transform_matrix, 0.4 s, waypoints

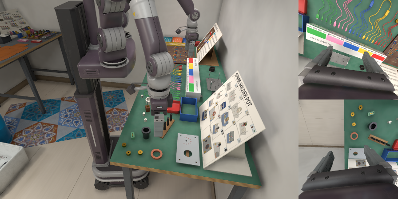R 239 -500 1037, 0 0 -100, 0 100 0, 94. L 497 176 1040, 0 0 -100, 0 100 0, 94. Base. Camera 193 -977 1482, 3 81 -58, 100 -4 0
right matrix: -1.000 0.000 -0.002 0.239 0.000 1.000 0.003 -0.500 0.002 0.003 -1.000 1.037; gripper: 0.094
left matrix: -1.000 0.000 -0.003 0.497 0.000 1.000 0.003 0.176 0.003 0.003 -1.000 1.040; gripper: 0.094
base: 0.000 0.000 0.000

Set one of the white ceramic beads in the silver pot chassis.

right matrix: -1.000 0.000 -0.001 0.239 0.000 1.000 0.001 -0.500 0.001 0.001 -1.000 1.038
left matrix: -1.000 0.000 -0.001 0.497 0.000 1.000 0.001 0.176 0.001 0.001 -1.000 1.040
base: -0.013 0.052 -0.229
